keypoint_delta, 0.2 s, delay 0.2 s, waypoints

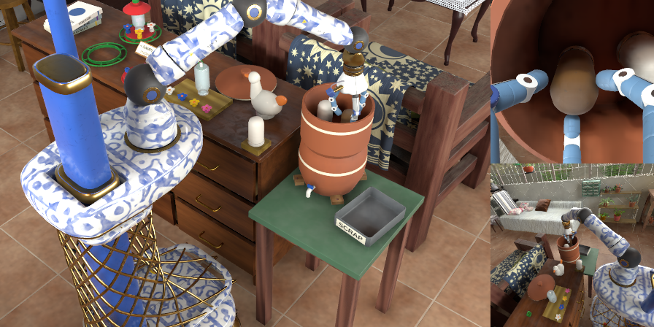R 309 1108 1480, 4 100 -3, -14 3 99, 53, tips 0 -35 146, 30 17 146, -30 17 146. Base. Camera 1412, -1 66 75, 100 1 0

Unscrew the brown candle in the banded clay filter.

R500501500435503517564497483t500499500i501500500m499501500 B501500500
